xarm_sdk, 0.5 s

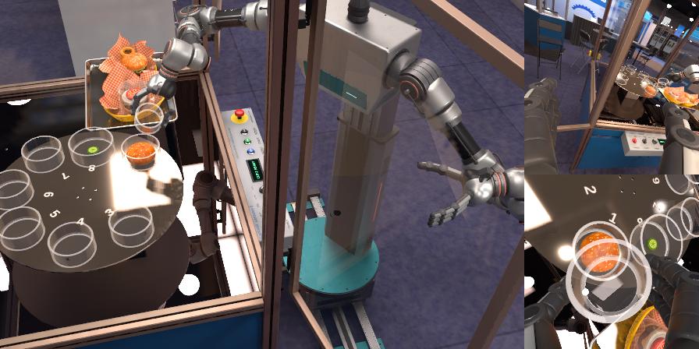R 589 -390 1143, 53 -9 -84, 45 -81 38, 86, tips 0 -55 145, 23 46 147, 0 49 146, -23 47 147. L 416 527 1335, 71 -69 -14, -64 -72 28, 126, tips 0 76 145, 23 -74 147, 0 -74 147, -23 -74 147. Base. Camera 1457 949 2404, -52 -49 -70, -70 71 2
right.set_servo_cartesian([589.0, -389.6, 1143.2, 155.9, -22.9, 39.1])
right.set_gripper_position(579)
right.move_thumb(0.0, -54.9, 145.1)
right.move_index(23.0, 46.3, 146.7)
right.move_middle(0.0, 48.6, 146.5)
right.move_ring(-23.0, 46.5, 146.7)
left.set_servo_cartesian([416.0, 527.1, 1334.8, 116.9, -71.9, 20.3])
left.set_gripper_position(850)
left.move_thumb(0.0, 75.7, 144.9)
left.move_index(23.0, -74.1, 146.5)
left.move_middle(0.0, -74.1, 146.5)
left.move_ring(-23.0, -74.1, 146.5)
base.move(0.0, 0.0, 0.0)

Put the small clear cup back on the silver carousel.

right.set_servo_cartesian([623.3, -292.3, 1124.3, 168.6, -40.0, 23.5])
right.set_gripper_position(477)
right.move_thumb(0.0, -44.4, 145.5)
right.move_index(23.0, 41.4, 146.7)
right.move_middle(0.0, 42.3, 146.4)
right.move_ring(-23.0, 41.8, 146.7)
left.set_servo_cartesian([415.7, 527.4, 1334.8, 116.8, -71.9, 20.4])
base.move(-0.1, -0.1, 0.0)
